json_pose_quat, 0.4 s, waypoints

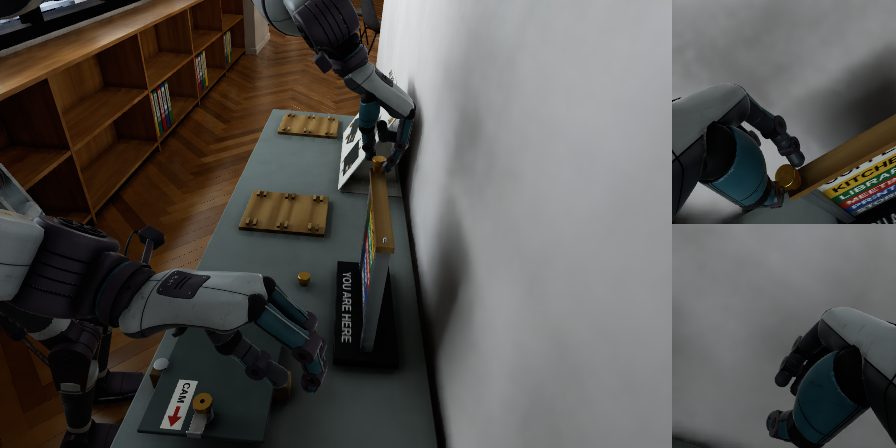R 579 -624 274, 59 -27 -76, 69 -32 65, 29, tips 21 33 153, 30 83 154, 6 83 155. L 778 -207 306, 0 0 -100, -98 19 0, 0, tips 2 -43 153, 41 -71 155, 9 -55 88. Base. Camera 554 -896 663, 17 79 -58, 98 -16 7
{"right": {"position": [0.579, -0.624, 0.274], "rotation": [0.294, 0.789, 0.505, 0.188], "gripper": 0.029, "thumb": [0.021, 0.033, 0.153], "index": [0.030, 0.083, 0.154], "middle": [0.006, 0.083, 0.155]}, "left": {"position": [0.778, -0.207, 0.306], "rotation": [0.001, 0.637, -0.771, -0.002], "gripper": 0.000, "thumb": [0.002, -0.043, 0.153], "index": [0.041, -0.071, 0.155], "middle": [0.009, -0.055, 0.088]}, "base": [0.000, 0.000, 0.000]}

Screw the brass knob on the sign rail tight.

{"right": {"position": [0.579, -0.623, 0.274], "thumb": [0.022, 0.033, 0.153]}, "left": {"position": [0.778, -0.207, 0.307], "gripper": 0.016, "thumb": [0.022, -0.032, 0.153], "index": [0.024, -0.081, 0.156], "middle": [0.009, -0.055, 0.087]}}
